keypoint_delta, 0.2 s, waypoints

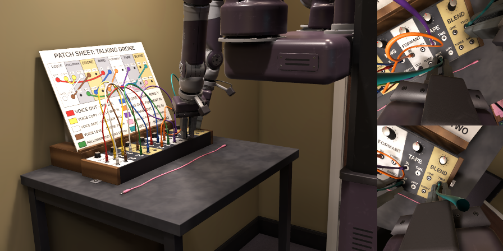R 16 343 1424, -23 97 0, 2 0 100, 15. L -15 343 1314, -10 94 34, 96 0 28, 15. Base. Camera 409, -1 24 97, 100 3 0

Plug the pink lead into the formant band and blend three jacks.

R499500500502501500502501500 L500500500499501500499501500 B500500500
